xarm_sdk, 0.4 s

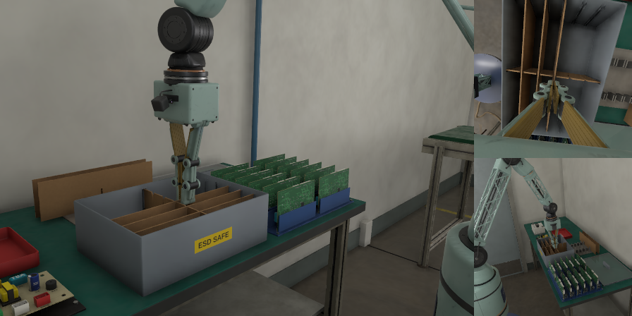R 619 214 863, 1 0 -100, 100 1 1, 2. Base. Camera -64 757 1160, 68 -70 -24, -71 -70 2
arm.set_servo_cartesian([619.1, 214.1, 863.1, 179.3, -0.2, 90.7])
arm.set_gripper_position(9)
base.move(0.0, 0.0, 0.0)

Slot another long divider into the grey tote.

arm.set_servo_cartesian([619.3, 214.0, 861.9, 179.3, -0.1, 90.7])
arm.set_gripper_position(57)
